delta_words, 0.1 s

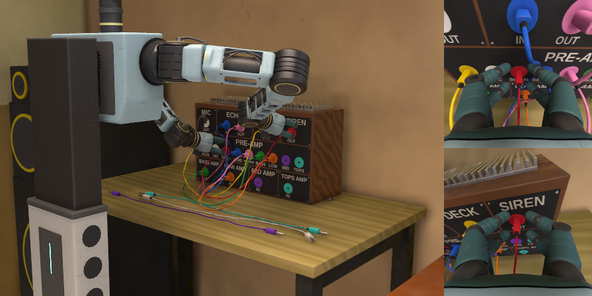R 208 266 1812, 59 31 75, 74 18 -65, 23, tips 19 -20 131, 19 19 131, -19 22 131, -19 -23 131. L -8 358 2004, 63 32 71, 75 0 -67, 25, tips 18 22 131, 19 -19 131, -19 -22 131, -19 23 131. Base. Camera 511, 0 18 98, 100 0 0

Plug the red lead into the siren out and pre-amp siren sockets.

R left 11 up 9 near 13 tipnear 3 tipleft 3 open 1t500500500i500501500m500498500r500503500 L left 11 up 10 near 13 tipnear 3 ccw 1 tipleft 3 open 3t500502501i500499500m500501500r500498500 B499500500
